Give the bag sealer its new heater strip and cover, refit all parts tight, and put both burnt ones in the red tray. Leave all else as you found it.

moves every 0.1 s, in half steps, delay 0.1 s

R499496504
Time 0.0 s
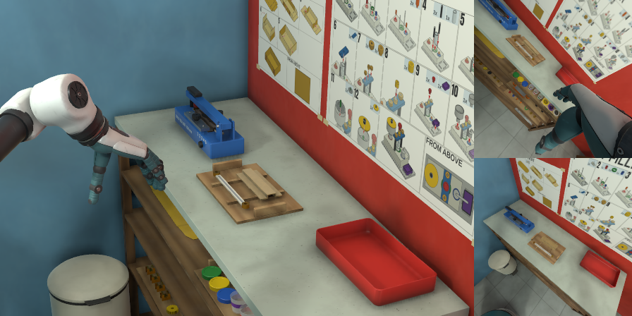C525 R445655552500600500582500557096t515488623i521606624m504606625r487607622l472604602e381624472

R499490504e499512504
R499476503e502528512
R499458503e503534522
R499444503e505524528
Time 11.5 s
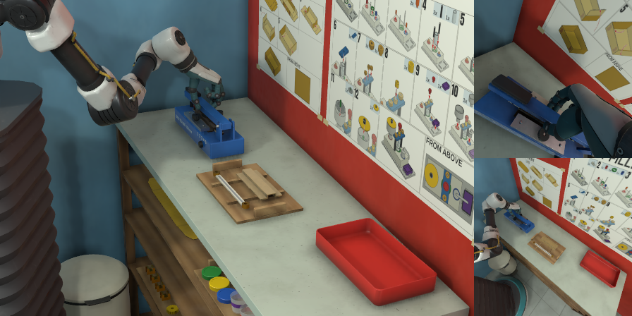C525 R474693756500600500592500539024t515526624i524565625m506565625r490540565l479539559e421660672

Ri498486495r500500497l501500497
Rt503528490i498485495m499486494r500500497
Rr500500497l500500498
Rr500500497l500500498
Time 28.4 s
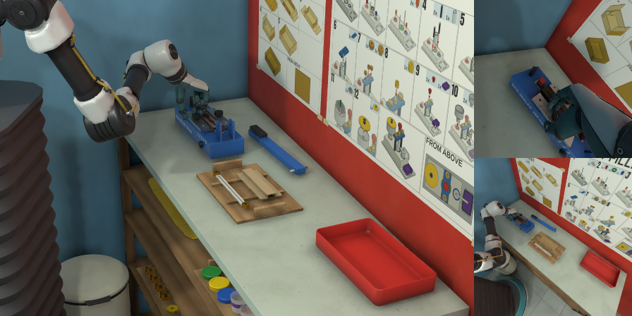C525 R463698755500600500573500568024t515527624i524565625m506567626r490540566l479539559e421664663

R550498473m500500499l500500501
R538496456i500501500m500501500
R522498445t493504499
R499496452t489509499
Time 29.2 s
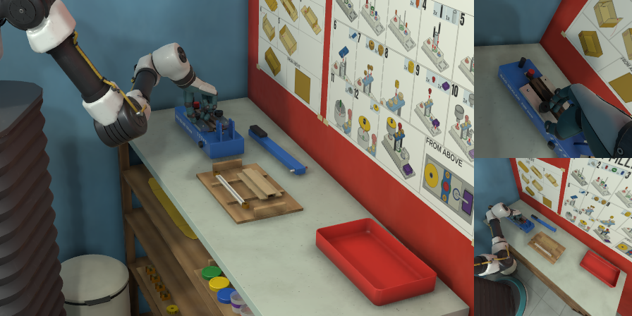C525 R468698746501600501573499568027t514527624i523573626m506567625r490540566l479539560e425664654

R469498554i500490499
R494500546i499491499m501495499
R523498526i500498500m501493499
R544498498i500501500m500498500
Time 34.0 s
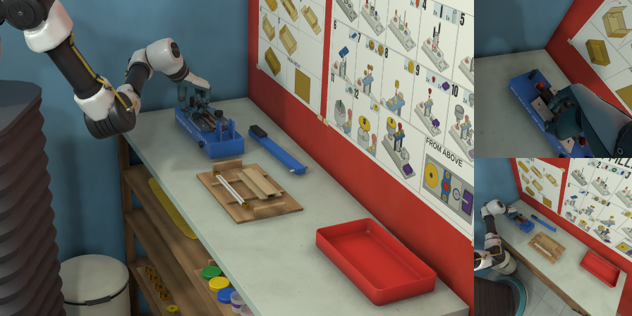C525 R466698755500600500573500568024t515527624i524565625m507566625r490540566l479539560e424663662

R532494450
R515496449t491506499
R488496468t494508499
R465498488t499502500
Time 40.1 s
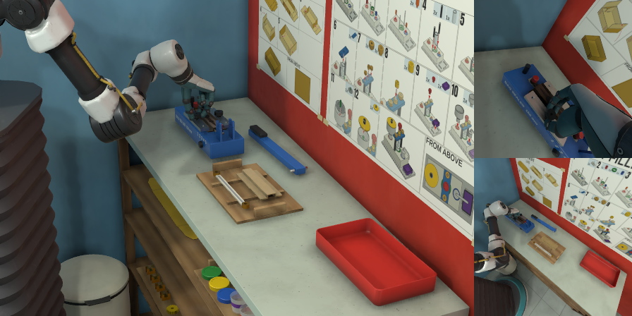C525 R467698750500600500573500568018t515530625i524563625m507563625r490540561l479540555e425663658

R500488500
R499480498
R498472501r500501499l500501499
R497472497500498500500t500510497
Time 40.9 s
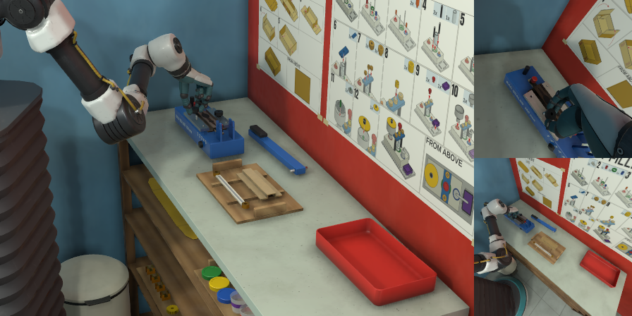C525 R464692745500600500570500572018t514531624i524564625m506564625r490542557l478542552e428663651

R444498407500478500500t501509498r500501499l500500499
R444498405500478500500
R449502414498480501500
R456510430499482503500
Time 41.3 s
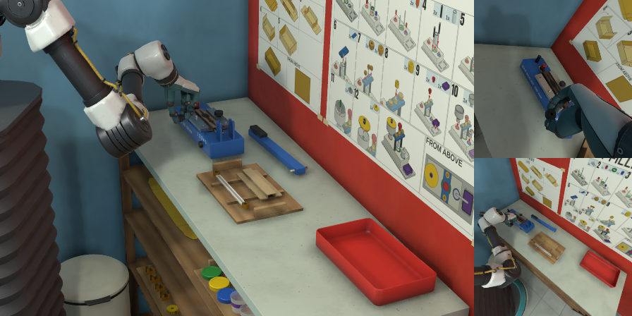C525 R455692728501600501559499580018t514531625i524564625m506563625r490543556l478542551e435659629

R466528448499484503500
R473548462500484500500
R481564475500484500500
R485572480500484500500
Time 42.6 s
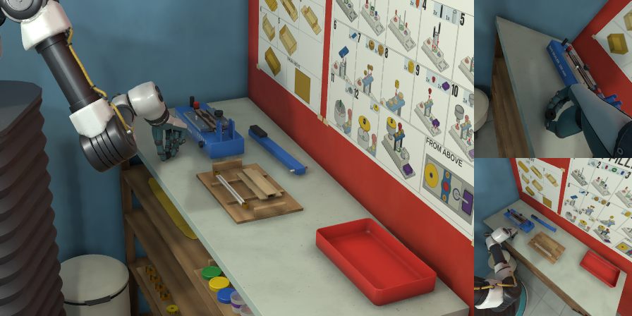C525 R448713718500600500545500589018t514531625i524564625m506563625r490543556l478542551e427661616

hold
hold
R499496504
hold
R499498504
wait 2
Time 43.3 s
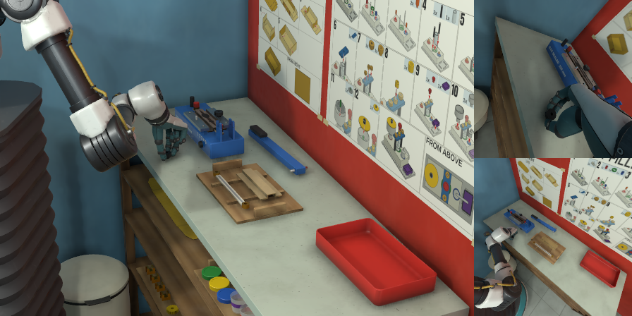C525 R448713718500600500545500589018t514531625i524564625m506563625r490543556l478542551e427661616

hold
Rt500505499i500498499m500497499
Rt501500500i500499500m500499500
Rt500498500i500502500m500502500
Rt500496500i500505500m500505500
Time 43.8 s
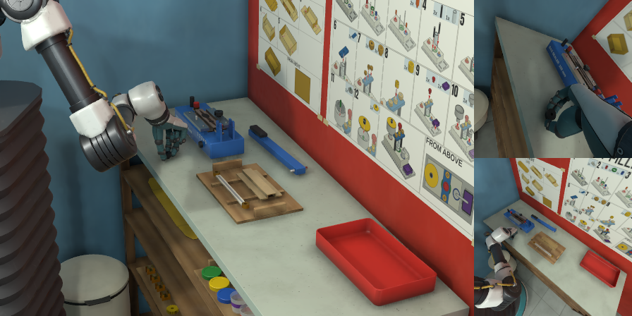C525 R448713718500600500545500589019t515529625i524564625m506564625r490543556l478542551e427661616

Rt500491500i500510500m500509500r500499502l500499501
Ri500507500r500499504l500500503
Rt500496499i500503500m500504500r500499503l500499503
Rr500499506l501498506
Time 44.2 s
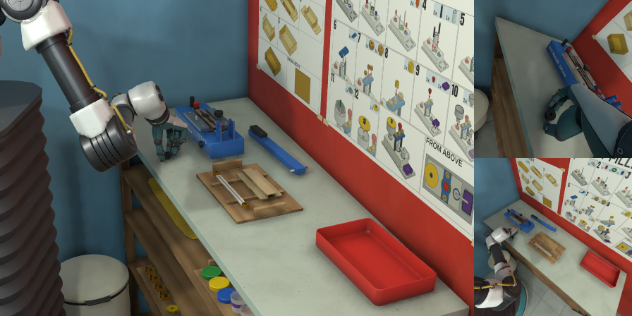C525 R448713718500600500545500589036t515521625i524573625m506572625r490541559l478541553e427661616

hold
Rr500499505l500500503
Rr500500502l500500502
hold
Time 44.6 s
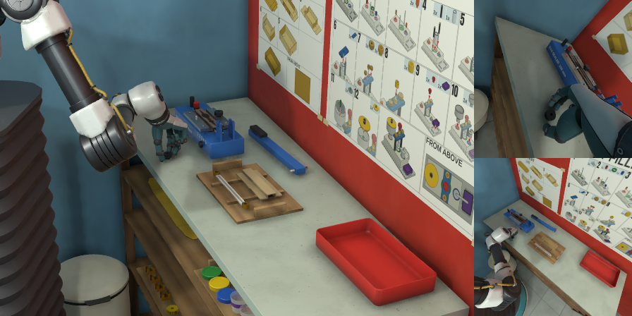C525 R448713718500600500545500589036t515521624i524572625m506573625r490540565l478540558e427661616

Rr500500501
hold
Rl501500500
R498494501
R499482503t501510499i499496500m500495499r500500499
R499470504t500502501i500497501m501497500r500500499
R505460509500508500500t501514497i499493499m500492498r500500498l500500499
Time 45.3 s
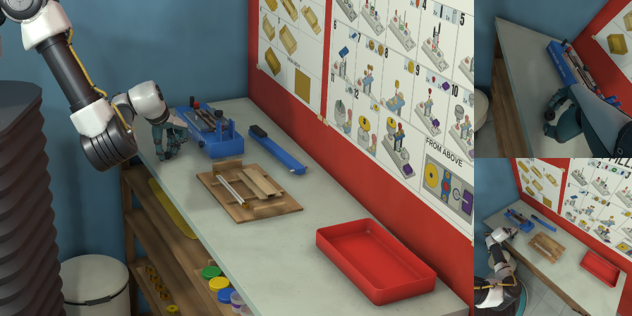C525 R449712718500600500545500589029t515526624i523570625m506570625r490540566l479539559e429660616

R508456512500518500500t500497500i501500500m500501500r500500501l500500501
R514448518500528500500t500496501i500502500r500500501l500500501
R516444524500534500500
R520442529500538500500i500501500
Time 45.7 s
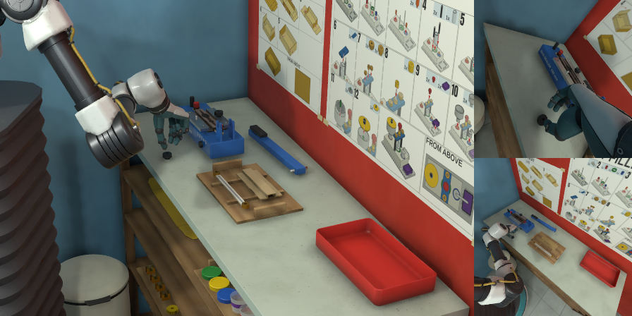C525 R451704720500600501556500583029t515525624i524569625m506570625r490540566l479539560e431660620

R520442529498538501500t500499500
R522444529498536501500
R524448530499536498500
R529460537499538498500
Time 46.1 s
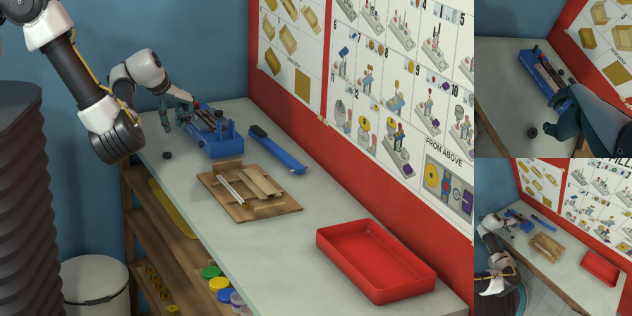C525 R455693726499600500574500567031t515524624i524570625m506570625r490540566l479539560e430663632

R533472544499538498500
R537484549500538500500
R539492548500536500500
R541496550500536500500
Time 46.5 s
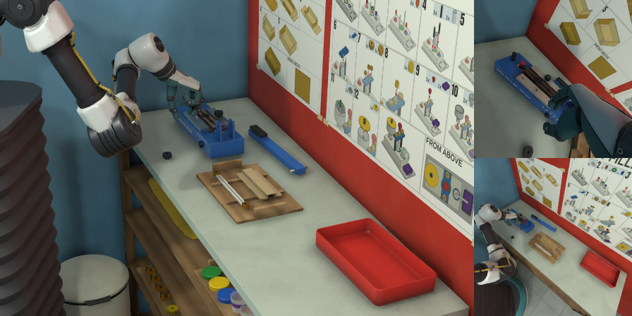C525 R462689734500600501588500547031t515524624i524570625m506570625r490540566l479539560e425665648

R544496553499538498500
R545498555499540498500
R545498555499542498500
R545496555500542500500
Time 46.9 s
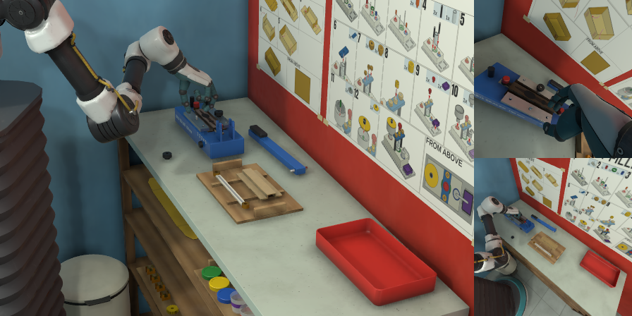C525 R470689743500600500597500524031t515524624i524570625m506570625r490540566l479539560e422662665

R545496555500542500500
R544496551502538499500
R538498545501532497500
R529506532499526498500
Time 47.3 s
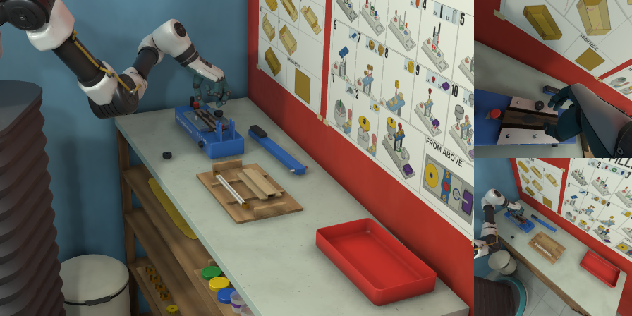C525 R479689754499600500600501498031t515524624i524570625m506570625r490540566l479539560e421654683

R518516522499518498500
R508516510
hold
hold
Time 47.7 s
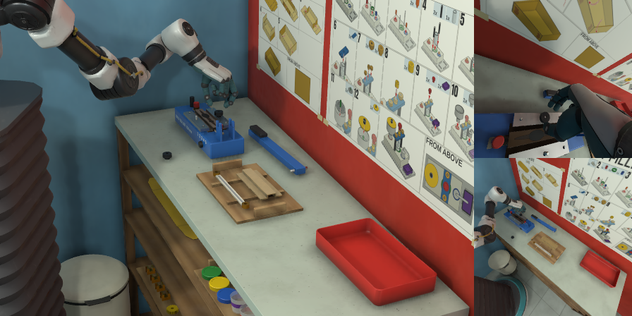C525 R483692758500600500599500488031t515524624i524570625m506570625r490540566l479539560e420650689

hold
hold
R499496496
hold
R498494494
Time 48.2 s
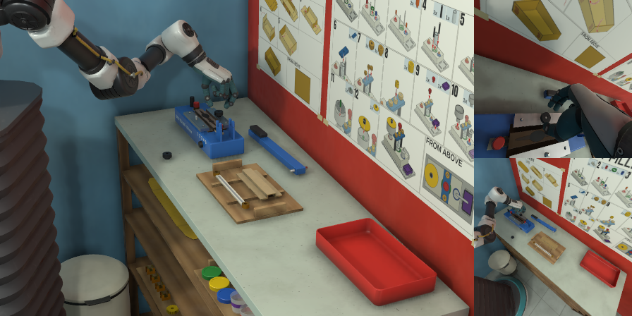C525 R483692758500600500599500488031t515524624i524570625m506570625r490540566l479539560e420650688

hold
hold
hold
R497510497500502500500
R496522495
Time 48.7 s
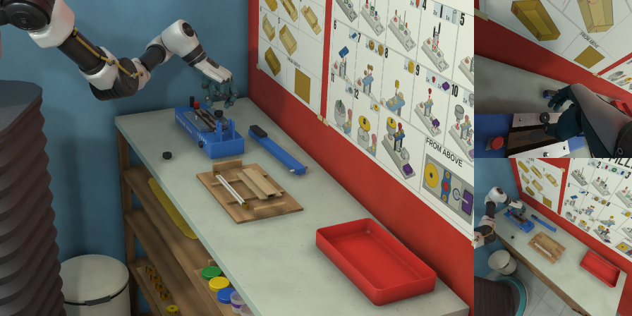C525 R483692757500600500599500488031t515524624i524570625m506570625r490540566l479539560e420650688

R496532495
R497530497
R497518499
R497506499
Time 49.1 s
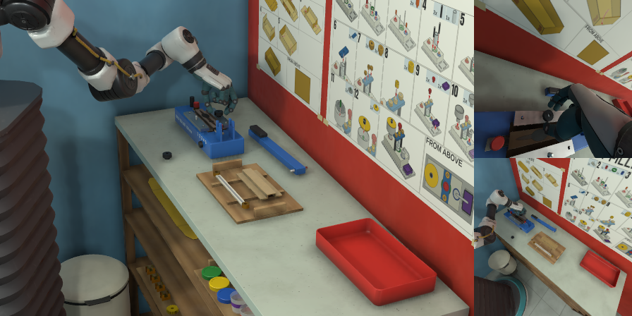C525 R483698757500600500599500487031t515524624i524570625m506570625r490540566l479539560e420651688

hold
hold
Rt500505500i500496500m500496500
hold
Rt500505500i500496500m500496500
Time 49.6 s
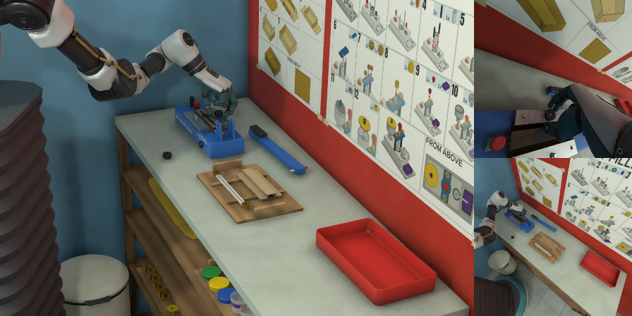C525 R482698757500600500599500487025t515527624i524567625m506567625r490540566l479539560e420651688

Rt500505500i500495500m500496500
Rt500504500m500496500
Rt500499500i500495500m500496500
Ri500501500m500496501
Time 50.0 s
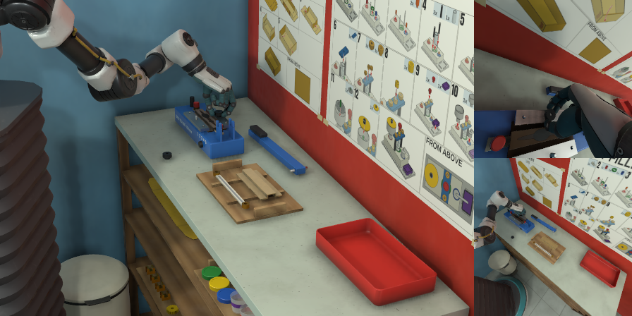C525 R482698757500600500599500487019t515529625i524564626m506563625r490540566l479539560e419651688

Rm500496500
Rm500495500
Rt501509498i499494499m500497498l500500499
Rt502520494i498489497m500492496r500500497l500500497
Rt502522493i498488497m500491495
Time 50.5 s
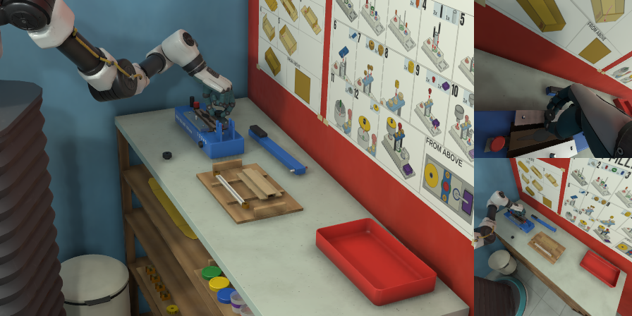C525 R483698757500600500599500487016t515530624i524563625m506560625r490540565l479539559e420651688

Rt502525491i498487495m499489494r500500497l501500497
Rt503528489i498485495m499487494r500500497l501501498
Rt504530488i498484494m499486493r500500497l501501498
R497494499r500500497l500500498
Rr500500497l500500498
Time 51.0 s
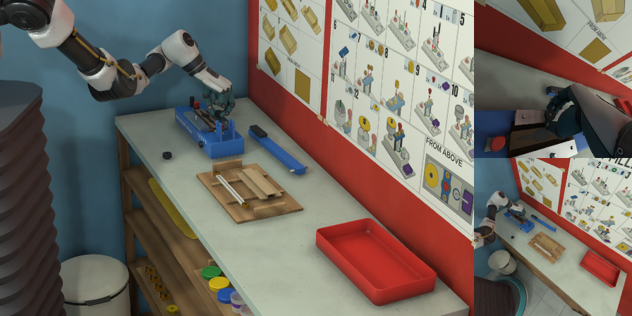C525 R483699757500600500599500487014t515531624i524562625m506559625r490540561l479540555e419651688

R497494499501494502500l500500498
R497494499501468502500r500501497l500501498
R497494499500436500500t504531486i497483493m500486493l500501498
R497494499502416499500t504529488i497484494m500487494
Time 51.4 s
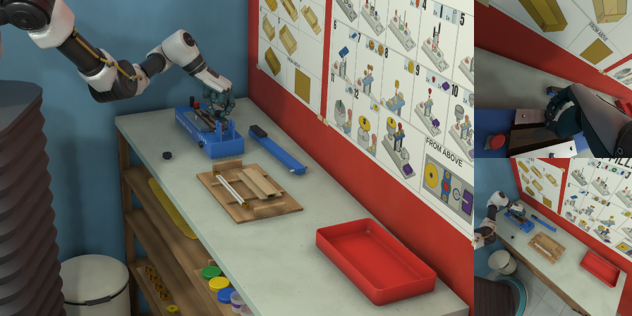C525 R483698757499600500600501499014t515531624i524562625m506559625r490541558l479541552e421654683

R497494499502410499500r499501499l500501499
R496494499502410499500
R496494499500414500500
R494494500500440500500t504533485i497481493m499484492r500502499
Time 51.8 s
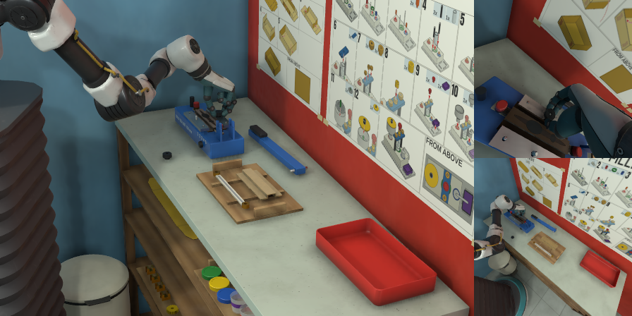C525 R483698757500600500585500553014t515532624i524563625m507559625r490541556l478542551e429657669

Rt505536482i496479491m498482490
Rt506540479i496477490m498480489
hold
Ri495476489m503488493
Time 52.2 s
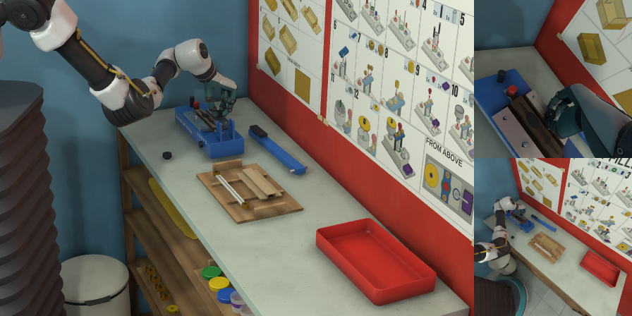C525 R483698756500600500573500568009t512534623i526562625m502554623r490543556l478542551e431657667

Rt505520493i494488496m501494497
R496494501t501499500i501500500m499500500
Rt499497500i505500500m499503500
Rt499495499i502502499m499505500
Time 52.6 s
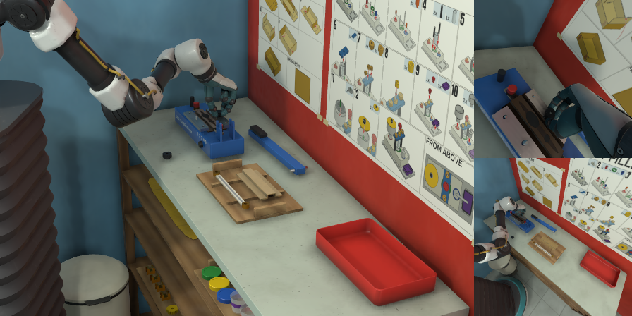C525 R483698756500600500573500568013t513532624i524565626m502555623r490543556l478542551e431657667

Rt500496500i501503500m499505500
Ri501502500m500504500
Ri501500500m500503500
Ri500499500
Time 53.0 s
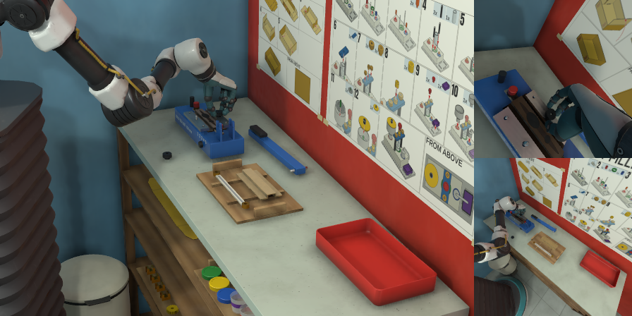C525 R482698757500600500573500568021t513528623i525568626m501561623r490543556l478542551e431657667

R497498499500500500500
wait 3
Rm500499501
R499498498
hold
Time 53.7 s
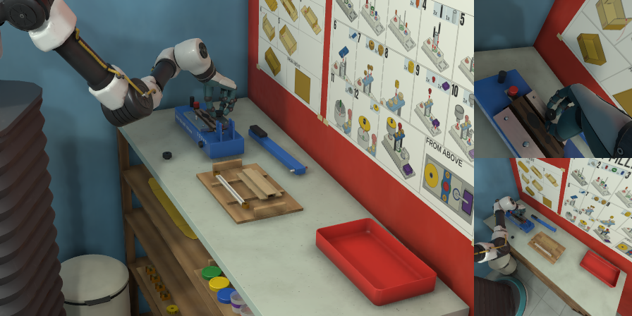C525 R482698757500600500573500568022t513528624i525567626m501562624r490543556l478542551e431657667

hold
Rm500499499
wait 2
R480494496
R466494498
R467494515
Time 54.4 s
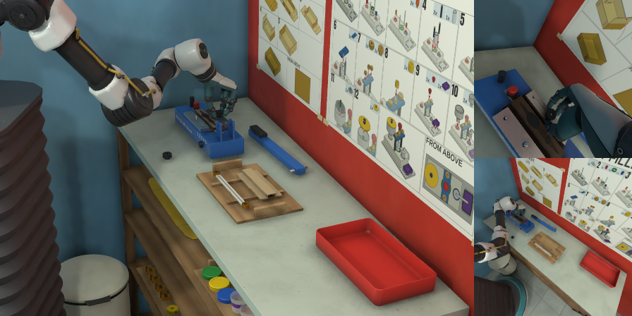C525 R481698757500600500573500568023t513528624i525567626m500564624r490543556l478542551e430658666

R483496533500498500500
R505496536m503491497
R529498518m504489497
R544496488m503492497
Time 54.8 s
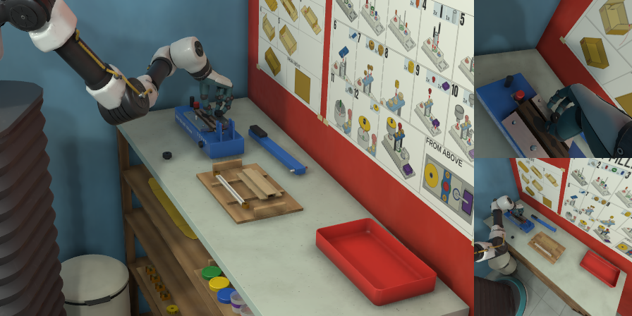C525 R480698761500600500573500568022t513528624i525567626m500562624r490543556l478542551e428656672

R546496462t501500500m501501500r500499502l500499501
R533496447m500504501
R516498444t491507499l500500501
R484496463t494509498m500502501r500500501l501500501
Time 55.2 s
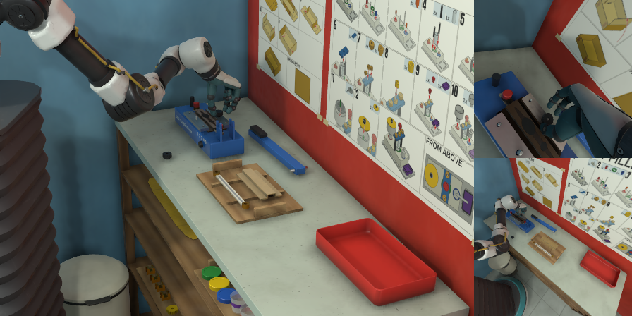C525 R487698755500600500573500568025t515524624i525567626m502561623r490542557l478541552e434655665

R457496484t500502500i499500500m502503502r500499504l501498503
R446494513t502499501m502504502l500499503
R448496534m503503501r500500504
R460498551i500493498r500500502l500500502
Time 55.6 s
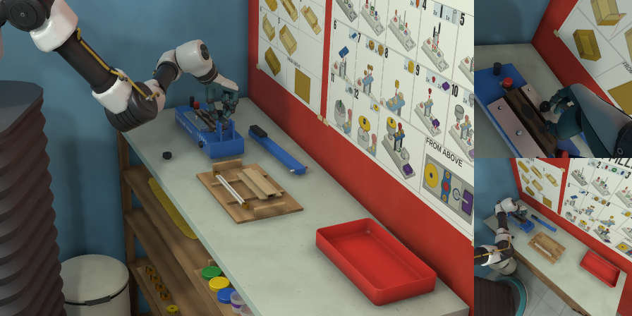C525 R482698753501600500573499568028t514527624i524576627m504565625r490541561l478540555e431658664

R483498550t501500500i500488498r500500502
R506500538l501500502
R532498515i500499500m501494498r500499501
R548496486i500502501m500499500r500499502l500500502
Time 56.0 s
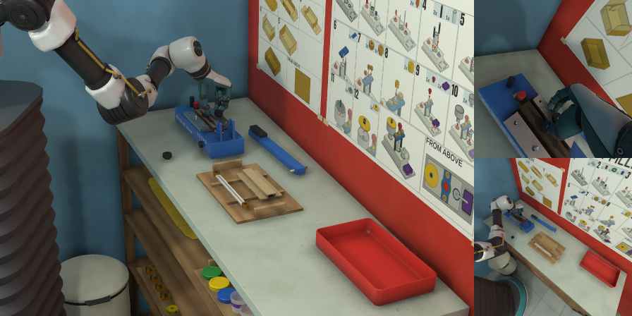C525 R480698762500600500573500568023t515527624i524564625m505566625r490541563l478540557e428656672

R549496463m500501500
R531494448i500501500
R513496443t490506499r500500501l501499501
R485496461t492509498
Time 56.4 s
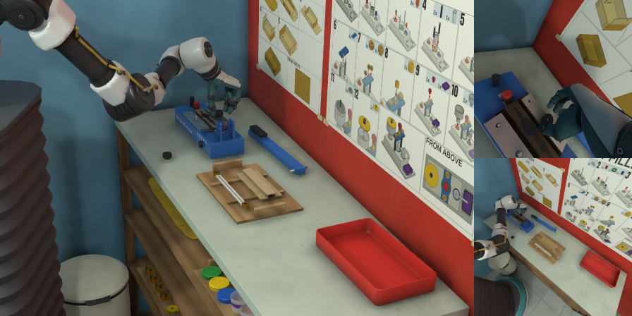C525 R487698756500600500573500568028t517523625i524566625m505567625r490540565l478540559e434655665

R459498484t498502499m501500500
R447496513t501500500
R448496534
R458496552
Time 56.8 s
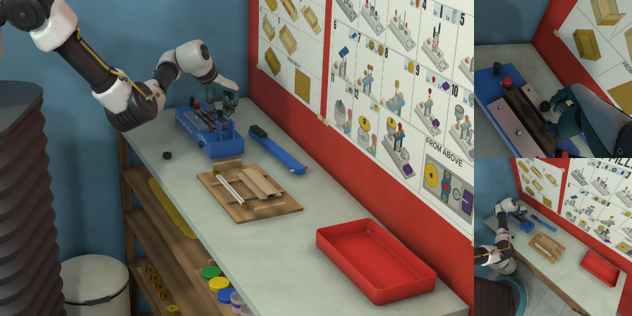C525 R482698753501600500573499568028t514527624i523575626m506567625r490540566l479539559e431658664

R479498551i500489498
R508498537i499494499m501493498
R534498514i500499500m500495499
R550496486m500499500
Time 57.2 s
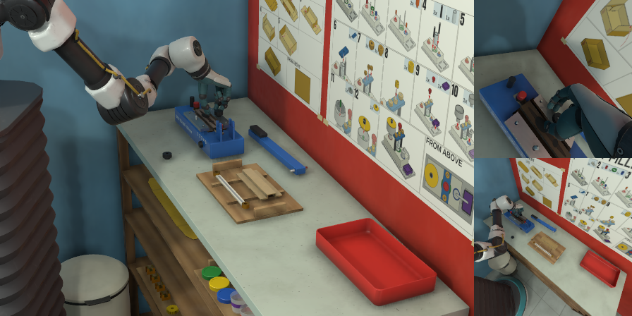C525 R480698762500600500573500568024t514527624i524565625m507567625r490540566l479539559e428656672

R547496464i500502500
R531496448i500501500m500501500
R513498443t490506499
R485496461t492509498
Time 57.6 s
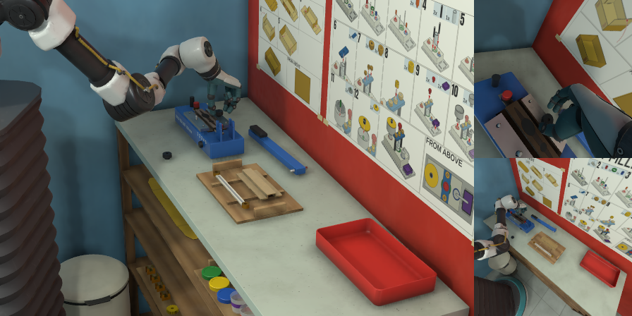C525 R487698756500600500573500568028t517523625i524567625m506567625r490540566l479539559e434655665

R459496484t499503499
R447494513t501500500
R448496534
R458498552
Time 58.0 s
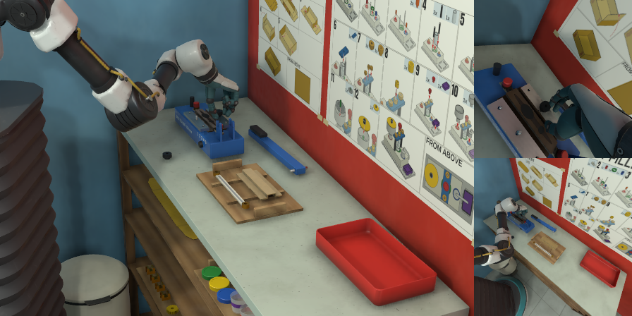C525 R483697753501600500573499568028t514528624i523575626m506567625r490540566l479539559e431658663

R479498551i500489498
R507500535i499494499m501493499
R536496514i500499500m500495499
R550496486i500501501m500499500
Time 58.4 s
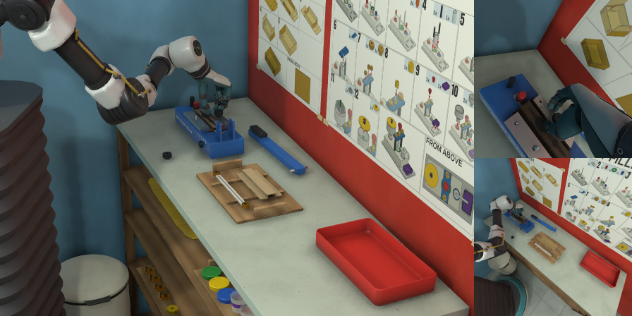C525 R480698762500600500573500568024t514527624i524565625m507567625r490540566l479539559e428656672

R547496464
R529496448i500501500
R513498443t491506499
R485496461t493509499
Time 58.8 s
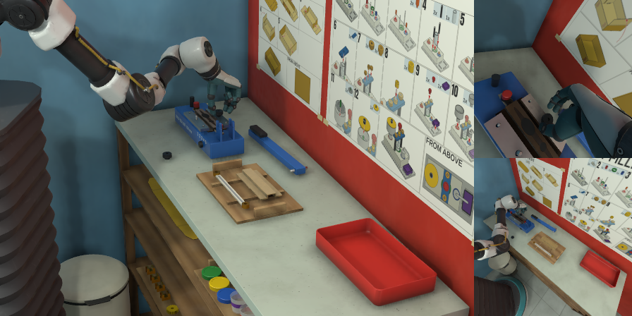C525 R487698756500600500573500568028t517523625i524566625m506566625r490540566l479539559e434655665

R459496484t499502500
R446494513
R448496536
R458498552t501499500i501494499
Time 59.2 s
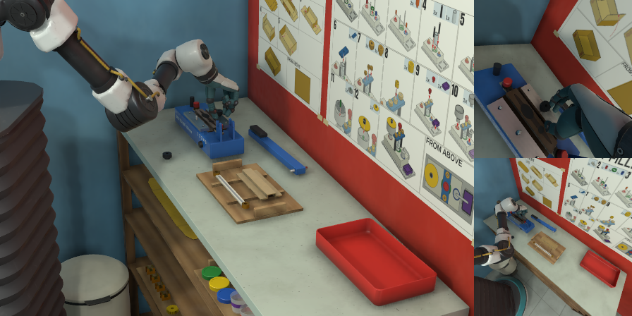C525 R482697753501600500573499568028t514528624i523576626m506566625r490540566l479539559e431658664

R479498551i500488499
R507500535
R536496514i500499500m500495499
R550496486i500502500m500499500
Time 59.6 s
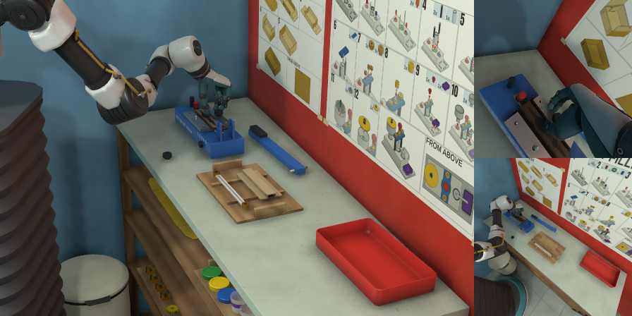C525 R480698762500600500573500568024t515527624i524565625m506567625r490540566l479539559e428656672

R547496464
R529496448
R513498443t490506499
R486496463t492509499
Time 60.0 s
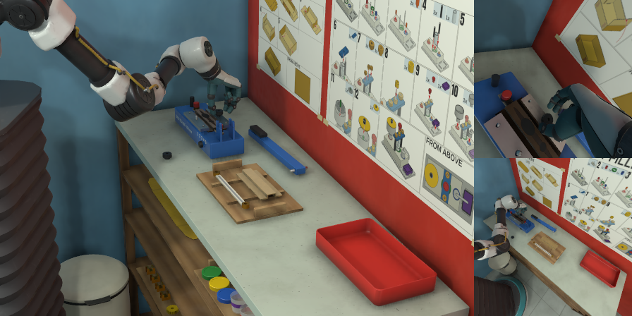C525 R487697755500600500573500568029t517523625i524567626m506566625r490540566l479539559e434655665

R460496486t499503500
R448494515t501500500
R448496534t502499500
R460498551i501494499
